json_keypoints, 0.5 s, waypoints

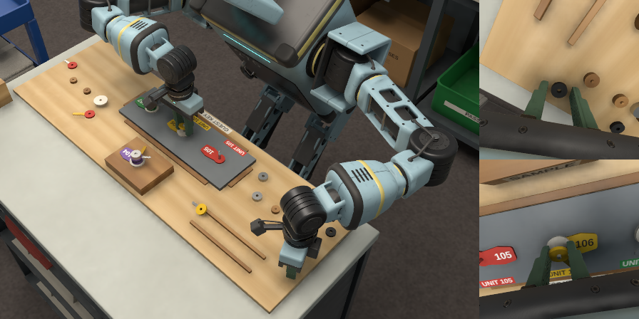R 405 -1 44, 1 2 -100, 4 -100 -2, 25. L 506 461 24, 0 -1 -100, -92 -39 0, 34. Base. Camera 1026 804 1097, -46 -45 -76, -70 72 0
{"right": {"points": [404.6, -3.0, 163.7, 404.5, 21.4, 44.1, 406.3, -23.5, 43.3]}, "left": {"points": [505.7, 461.9, 144.2, 480.6, 450.4, 24.3, 530.4, 471.4, 24.1]}, "base": [0.0, 0.0, 0.000]}

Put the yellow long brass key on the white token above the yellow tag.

{"right": {"points": [405.0, -3.1, 160.1, 404.3, 27.7, 40.3, 407.2, -32.2, 39.9]}, "left": {"points": [506.4, 461.2, 144.3, 481.2, 449.7, 24.5, 531.1, 470.6, 24.2]}}
